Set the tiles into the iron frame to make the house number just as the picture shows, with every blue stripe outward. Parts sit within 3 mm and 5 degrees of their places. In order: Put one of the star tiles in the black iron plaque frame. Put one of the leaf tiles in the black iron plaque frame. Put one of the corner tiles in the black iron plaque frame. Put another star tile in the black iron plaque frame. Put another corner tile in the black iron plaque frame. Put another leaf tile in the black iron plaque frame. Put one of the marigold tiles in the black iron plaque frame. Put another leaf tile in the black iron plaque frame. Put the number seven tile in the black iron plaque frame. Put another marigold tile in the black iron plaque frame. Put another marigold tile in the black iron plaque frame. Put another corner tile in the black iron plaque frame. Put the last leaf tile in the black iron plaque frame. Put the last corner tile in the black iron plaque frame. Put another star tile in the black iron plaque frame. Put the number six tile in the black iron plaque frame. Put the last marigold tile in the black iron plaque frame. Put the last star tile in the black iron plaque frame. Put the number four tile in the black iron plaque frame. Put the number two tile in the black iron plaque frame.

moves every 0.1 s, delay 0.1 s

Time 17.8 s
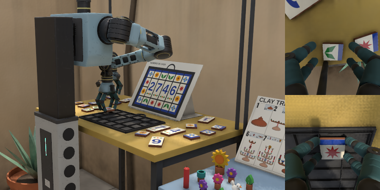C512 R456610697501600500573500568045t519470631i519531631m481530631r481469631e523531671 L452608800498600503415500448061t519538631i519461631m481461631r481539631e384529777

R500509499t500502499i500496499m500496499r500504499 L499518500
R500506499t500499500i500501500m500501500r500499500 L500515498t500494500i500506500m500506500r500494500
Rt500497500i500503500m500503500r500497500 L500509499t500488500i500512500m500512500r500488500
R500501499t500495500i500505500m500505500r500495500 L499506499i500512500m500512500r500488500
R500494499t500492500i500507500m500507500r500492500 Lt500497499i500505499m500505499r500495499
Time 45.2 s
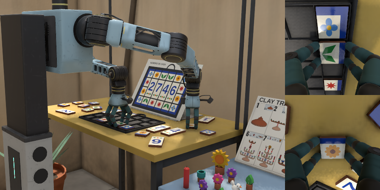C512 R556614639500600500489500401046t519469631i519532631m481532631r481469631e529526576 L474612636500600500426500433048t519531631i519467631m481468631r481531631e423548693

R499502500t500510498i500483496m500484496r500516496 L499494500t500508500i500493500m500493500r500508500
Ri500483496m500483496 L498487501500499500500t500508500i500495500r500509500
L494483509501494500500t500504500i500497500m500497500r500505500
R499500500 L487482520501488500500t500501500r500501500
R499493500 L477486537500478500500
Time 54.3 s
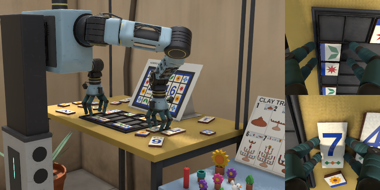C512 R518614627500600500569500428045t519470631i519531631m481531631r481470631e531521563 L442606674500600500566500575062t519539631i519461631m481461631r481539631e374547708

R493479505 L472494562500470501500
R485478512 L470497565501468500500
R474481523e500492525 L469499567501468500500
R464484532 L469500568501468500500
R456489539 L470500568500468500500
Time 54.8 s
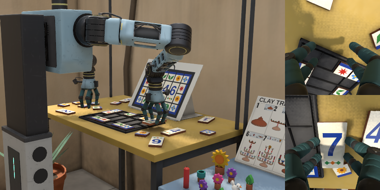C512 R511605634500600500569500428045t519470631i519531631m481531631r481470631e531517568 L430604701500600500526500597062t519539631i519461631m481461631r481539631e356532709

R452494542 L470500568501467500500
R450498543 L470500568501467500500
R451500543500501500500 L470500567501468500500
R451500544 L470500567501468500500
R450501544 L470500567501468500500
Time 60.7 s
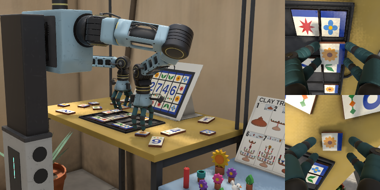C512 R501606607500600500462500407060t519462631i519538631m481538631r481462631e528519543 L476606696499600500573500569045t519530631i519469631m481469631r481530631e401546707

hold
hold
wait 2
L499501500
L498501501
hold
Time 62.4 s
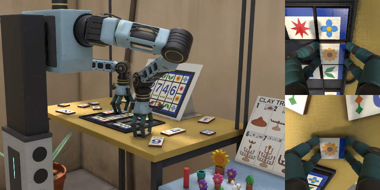C512 R501614607500600500462500408049t519467631i519532631m481532631r481468631e529523547 L476612696500600500573500568049t519532631i519467631m481467631r481532631e401548706

Rt500512498i500482496m500482496r500518496 L499494500t500507500i500493500m500493500r500508500
L499487501i500495500r500509500
L494483507m500497500r500504500
R500500500 L488483515500501500500
R500493500 L478486528500503500500
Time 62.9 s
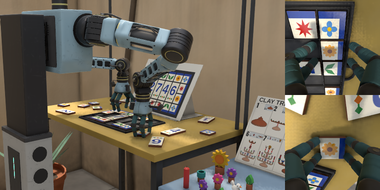C512 R501614607500600500461500408045t519470631i519531631m481531631r481469631e529523547 L474607698500600500574500568061t519539631i519462631m481462631r481539631e399546708

R499484501500499500500 L469489539500504500500
R497476505500494500500 L463494546500504500500
R496474511500487499500e504486508 L460498549500504500500
R494480520500477500500 L460500550500504500500
R493487527500469500500 L460500551500505500500
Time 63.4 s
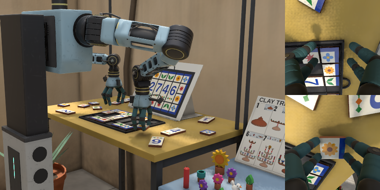C512 R500606611500600500474500403045t519470631i519531631m481530631r481469631e530519548 L460604717500600500577500563061t519539631i519462631m481462631r481539631e384540713

R491494531500464500500 L460500551500505500500
R491498532500462500500 L460500551500505501500
R491499532500461500500 L460501550500504501500
R491500533500461500500 L460501550500504500500
R491500533501462500500 L460501551501504500500
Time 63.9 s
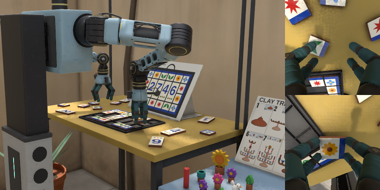C512 R497604624500600499529499404045t519470631i519531631m481530631r481469631e531518565 L443604739500600499582500558061t519539631i519462631m481462631r481539631e372535714

R491501532501463500500e497495537 L461502549501504500500
R492504527501468500500e496498531 L467505541501504500500
R494508520501475500500e496500524 L474507531
R496508511501485500500 L485507518501502500500
hold
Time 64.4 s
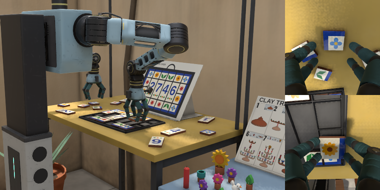C512 R494606635500600499567500426045t519470631i519531631m481530631r481469631e530518577 L430606755500600500585500553061t519539631i519462631m481462631r481539631e368533714

hold
R500501499
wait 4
L500500499
hold
L500500499
hold
hold
R500508499500499500500 L501504501
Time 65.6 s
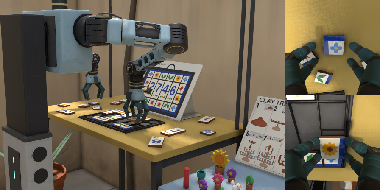C512 R494606636500600500568500427045t519470631i519531631m481530631r481469631e530518577 L430606756500600500585500553061t519539631i519462631m481462631r481539631e369533714

R500514499 L501509503
R500517499 L501515503
R500514499t500507499i500487498m500488498r500512498 L500519501
R499510499t500502499i500496499m500496499r500504499 L499518500500500500500
R499506499t500499500i500501500m500501500r500499500 L499515499t500493500i500506500m500506500r500494500
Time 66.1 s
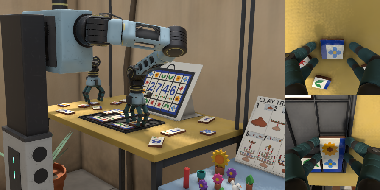C512 R494612636500600500569500427046t519469631i519531631m481531631r481469631e529521579 L430612757500600500585500553061t519539631i519462631m481462631r481539631e371535713

Rt500497500i500503500m500503500r500497500 L500510499t500487500i500512500m500512500r500488500
R500500499t500495500i500505500m500505500r500495500 Lr500488500
R500494499t500493500i500508500m500508500r500493500 Lt500498500i500505500m500505500r500495500
R501488499i500508500 Lt500495499i500510498m500510498r500492498
R505485498i500504500m500504500r500497500 Lt500491498i500517496m500516496r500486497
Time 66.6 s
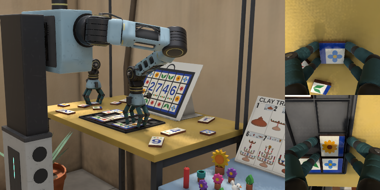C512 R494610636500600500569500427060t519462631i519538631m481538631r481462631e529520578 L430614757500600500585500553047t519531631i519468631m481468631r481531631e372536713

R511486496t500499500i500501500m500501500 Lt500489498i500517496m500517496r500485497
R520487493 Lt500490498r500485497
R528488491500499500500 L500500499m500515497
R539491488 L500493499
R548496485 L500484497
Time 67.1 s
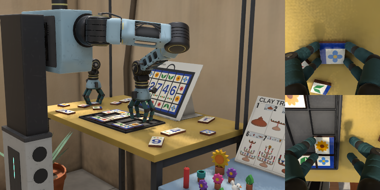C512 R503604633500600500569501428062t519461631i519539631m481539631r481462631e531516570 L430614757500600500585500553045t519530631i519469631m481470631r481531631e372536713

R554499483 L500478488500499500500
R556501482500499499500 L501478475
R556500482 L503480455500497500500
R557500482e499496480 L504484439499496500500
R557500482e499496483 L505490427499495500500
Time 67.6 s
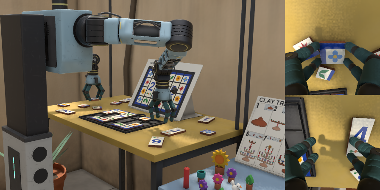C512 R527604626500600500570501429062t519461631i519539631m481539631r481462631e532515558 L431605745500600501583499555045t519530631i519469631m481470631r481531631e364531713

R557501482e499496487 L505495422499495500500
R556501483499499499500 L505500419499494500500
R556500483 L505500418499494500500
R556500483 L505501418498494500500e502505499
R555501483500499499500 L505501418498494500500
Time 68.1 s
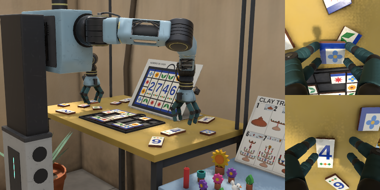C512 R551604619499600500571500429062t519461631i519539631m481539631r481462631e531514554 L434604711500600501578499562045t519530631i519469631m481470631r481531631e359531711

R550503484 L505501419499495500500
R542505487 L505502421499495500500
R532506490 L504505433499495500500
R523507493 L503508448
R513505496 L501507469499498500500
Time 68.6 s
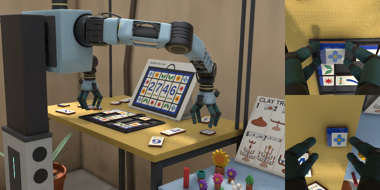C512 R569606614500600500571500430062t519461631i519539631m481539631r481462631e531517557 L436605681500600501574499568045t519530631i519469631m481470631r481531631e366540710

R506503498 L500504484
hold
L499501499
hold
hold
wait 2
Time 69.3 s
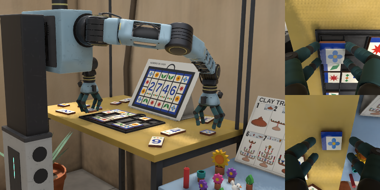C512 R570606613500600500571500430062t519461631i519539631m481539631r481462631e531517557 L436606677500600500573500568045t519530631i519469631m481470631r481531631e367542709

L499501500
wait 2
L498508500
L498515500
L499518500
L499515499t500493499i500512498m500512498r500489498
L499510499t500497500i500504500m500504500r500496500
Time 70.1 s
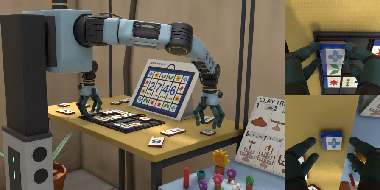C512 R570606613500600500571500430062t519461631i519539631m481539631r481462631e531517557 L436611677500600500573500568045t519530631i519469631m481470631r481531631e367543709

L499506499t500501500i500499500m500499500r500501500
Lt500503500i500497500m500497500r500503500
L499501500t500505500i500495500m500495500r500505500
L499494499t500507500i500492500m500492500r500507500
L499487501t500506500i500491500m500491500
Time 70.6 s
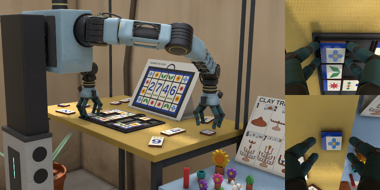C512 R571606613500600500571500430062t519461631i519539631m481539631r481462631e531517557 L436612677500600500573500568054t519535631i519465631m481466631r481536631e367543709

L500480508500503500500t500503500i500495500m500495500r500503500
L501479520500507500500i500499500
L502484540500513500500m500501500
L503492557500518500500
L504497569500521500500
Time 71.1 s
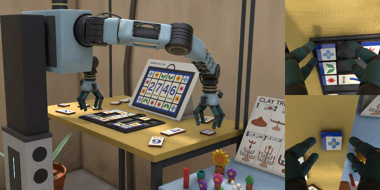C512 R570606613500600500571500430062t519461631i519539631m481539631r481462631e531517557 L436604689500600500581500558062t519539631i519461631m481461631r481539631e364537711

L504500573500523500500
L504500575501523500500
L504501572501523500500
L503504561501519499500
L503508546501515499500
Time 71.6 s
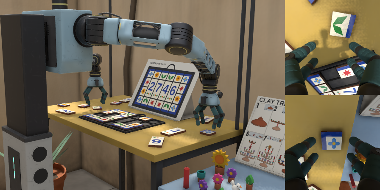C512 R570606613500600500571500430062t519461631i519539631m481539631r481462631e531517557 L438605719499600499596501529062t519539631i519461631m481461631r481539631e365532713

L501508527
R499500499 L500505512501504500500
hold
hold
hold
hold
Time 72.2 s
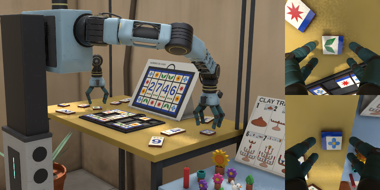C512 R570606613500600500571500430062t519461631i519539631m481539631r481462631e531517557 L439606726500600500598500521062t519539631i519461631m481461631r481539631e366533713

hold
L499505501
L499509503500501500500
L499515503
L499519502
L499519500
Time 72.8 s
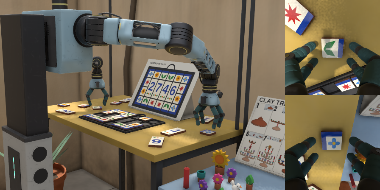C512 R570606613500600500571500430062t519461631i519539631m481539631r481462631e531517557 L439611727499600499598501520062t519539631i519461631m481461631r481539631e367535713

L499516499501500499500t500494500i500506500m500506500r500494500
L499510499t500488500i500512500m500512500r500488500
L499506499i500512500m500512500r500488500
Lt500497500i500505500m500505500r500496500
Lt500495499i500509498m500509498r500491498
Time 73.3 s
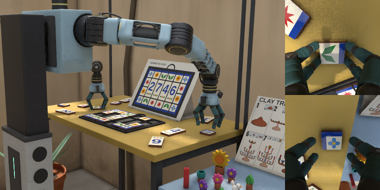C512 R570606613500600500571500430062t519461631i519539631m481539631r481462631e531517557 L439614727500600500598500520047t519531631i519468631m481469631r481532631e367536712

Lt500491498i500515497m500515497r500485497
Lt500489497i500516496m500516496r500483496
Lt500490498
L500501500
L500494500
L501485498
L507479492500498500500
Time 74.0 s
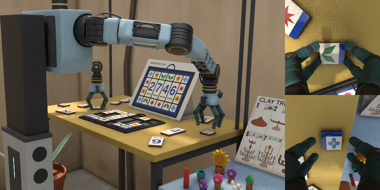C512 R570606614500600500571500430062t519461631i519539631m481539631r481462631e531517557 L439614727500600500598500520045t519530630i519469631m481469631r481531631e367535712

L516478484500495500500
L530481471500491500500e521502504
L542484461500488500500
L550490452500486500500
L554495449500485500500
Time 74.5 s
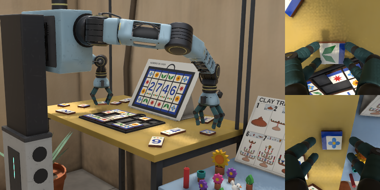C512 R570606613500600500571500430062t519461631i519539631m481539631r481462631e531517557 L450605717500600500595500531045t519530630i519469631m481469631r481531631e377537713

L555498447500485500500
L555500447500485500500
L555500447500485499500
L556500447500485499500
L555500447500484499500
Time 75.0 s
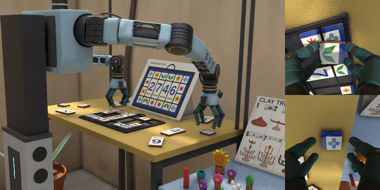C512 R570606613500600500571500430062t519461631i519539631m481539631r481462631e531517557 L474604695499600500586500552045t519530630i519469631m481469631r481531631e401545707

L554502448500485499500
L545505456500487499500
L535507466500490499500
L520507480
hold
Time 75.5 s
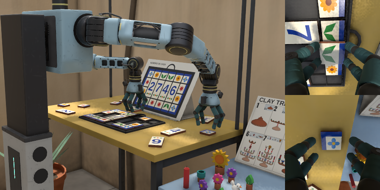C512 R571606613500600500571500430062t519461631i519539631m481539631r481462631e531517557 L494606676499600500574501567045t519530630i519469631m481469631r481531631e421547695

hold
hold
hold
hold
R499512501 L499507500
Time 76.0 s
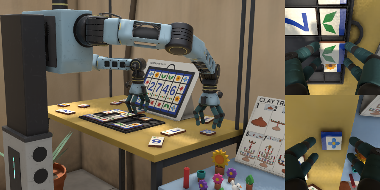C512 R570606613500600500571500430062t519461631i519539631m481539631r481462631e531517557 L495606675500600500573500568045t519530630i519469631m481469631r481531631e421547695

R499523502500501500500 L498514500
R499525502 L498517500500501500500
R499519501t500506500i500494500m500494500r500506500 L499515500t500493499i500512498m500512498r500489498
R499511500t500513500i500488500m500488500r500512500 L499510500t500498500i500504500m500504500r500496500
R499506500i500488500m500488500 Lt500501500i500499500m500499500r500501500
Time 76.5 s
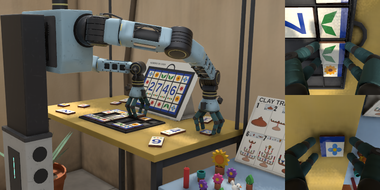C512 R570614614500600500571500429057t519464631i519537631m481537631r481464631e531521561 L495612675500600500574500567045t519530631i519469631m481469631r481531631e421549694

Rt500503500i500495500m500495500r500505500 Lt500503500i500497500m500497500r500503500
Rt500505499i500489498m500490498r500510498 L499500500t500505500i500495500m500495500r500505500
Rt500509498i500482496m500483496r500516496 L499494500t500508500i500493500m500493500r500508500
Rt500510498r500517496 L499487502t500508500i500495500r500509500
L496483509500504500500t500504500m500497500r500505500
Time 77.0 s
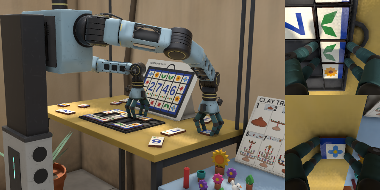C512 R571614614500600500570500429045t519470631i519531631m481531631r481470631e531522561 L495611675500600500574500567058t519537631i519463631m481463631r481536631e421548694

R499500499 L492484520500510500500r500501500
R499493499 L486486534500518500500t500499500
R497484500500501500500 L480489548500525500500
R490477506500507500500 L475493556500530500500
R480476514500515500500 L472497559500532500500
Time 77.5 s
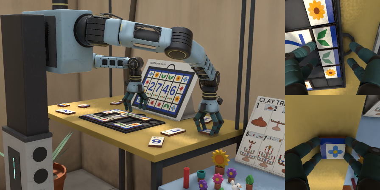C512 R570611614500600500570500428045t519470631i519531631m481531631r481470631e531519559 L490605688500600500587500549062t519539631i519461631m481462631r481539631e413544703

R466480524500526500500e501484501 L471499559500533500500
R455485532500536500500 L471500560500533500500
R448490537500542500500 L470500560500533500500
R445495539500544501500 L470501560500533500500
R444499539501545501500 L471500560501532500500
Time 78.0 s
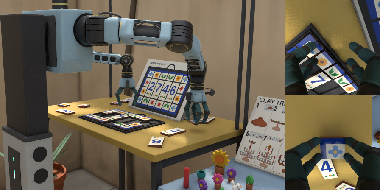C512 R554604626501600500532499405045t519470631i519531631m481531631r481470631e532515562 L478604713500600499600500502062t519539631i519461631m481462631r481539631e401538711

R444500539501545501500 L472500560501532500500
R444500539501546501500e497499532 L474500560501529500500
R444500539500546501500e495499537 L475501561501526500500e496493505
R443501539500546501500 L478502562501517500500
R445503537500544500500 L480504561
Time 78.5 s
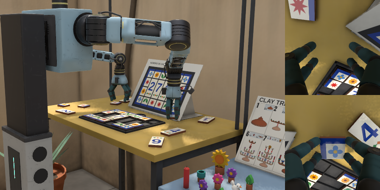C512 R531604643500600500466500406045t519470631i519531631m481531631r481470631e530515577 L467604740500600499592500460062t519539631i519461631m481462631r481539631e397534713

R453505532500538500500 L485505552
R463508524501529500500 L489506540
R478507514501518501500 L494505523
hold
hold
